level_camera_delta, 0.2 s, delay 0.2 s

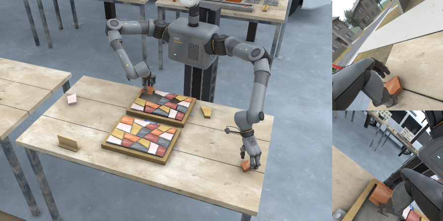R -114 1145 1655, 0 100 -1, 35 1 94, 51, tips 17 11 124, 26 79 125, 6 79 124, -14 43 57. L 395 1177 1062, 1 100 0, -42 0 91, 61, tips 17 -8 124, 27 -85 125, 6 -85 125, -13 -40 66. Base. Camera 1190, 0 63 78, 100 0 0

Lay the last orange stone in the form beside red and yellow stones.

R500515500500500500485t501517498i499492499m500491498r500500500 L501518499500501500486t500493500i500508500m500509500r500500499 B500500500
